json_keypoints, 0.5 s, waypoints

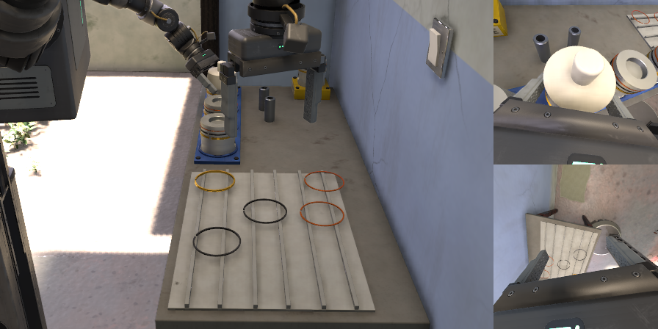R 416 -404 408, 0 0 -100, -97 -26 0, 110. L 488 601 93, 60 -47 -65, -62 -78 0, 99. Base. Camera 257 -1056 700, 17 86 -47, 98 -18 2
{"right": {"points": [415.7, -403.6, 528.3, 478.5, -386.6, 408.4, 353.1, -420.7, 408.3]}, "left": {"points": [416.2, 657.3, 170.8, 451.2, 553.8, 93.2, 525.2, 647.4, 93.5]}, "base": [0.0, 0.0, 0.000]}

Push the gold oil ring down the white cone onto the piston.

{"right": {"points": [416.4, -402.6, 528.8, 479.2, -385.8, 408.8, 353.7, -419.8, 408.8]}, "left": {"points": [416.2, 657.4, 148.7, 450.4, 554.5, 70.2, 524.1, 647.8, 70.1]}}
